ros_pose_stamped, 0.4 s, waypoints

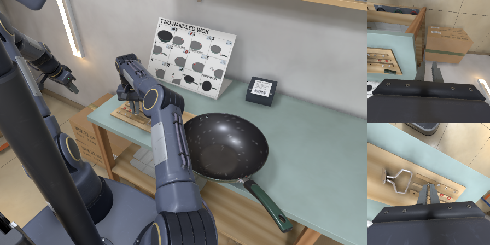R 474 288 57, 3 2 -100, -50 87 0, 7. L 404 563 106, 39 0 -92, 0 100 0, 17. Base. Camera -134 -315 746, 63 38 -67, 52 -85 0
right_pose: {position: {x: 0.4744, y: 0.2877, z: 0.0575}, orientation: {x: -0.260, y: 0.966, z: 0.004, w: 0.019}}
right_gripper: {position: 0.0071}
left_pose: {position: {x: 0.4036, y: 0.5631, z: 0.1056}, orientation: {x: -0.002, y: 0.980, z: -0.001, w: 0.198}}
left_gripper: {position: 0.0168}
base: {forward: 0.0000, left: 0.0000, turn_left: 0.000}

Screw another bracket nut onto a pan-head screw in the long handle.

right_pose: {position: {x: 0.4708, y: 0.2227, z: 0.1047}, orientation: {x: -0.269, y: 0.962, z: 0.020, w: 0.049}}
right_gripper: {position: 0.0046}
left_pose: {position: {x: 0.4036, y: 0.5630, z: 0.1056}, orientation: {x: -0.002, y: 0.980, z: -0.001, w: 0.198}}
base: {forward: 0.0000, left: 0.0001, turn_left: 0.000}
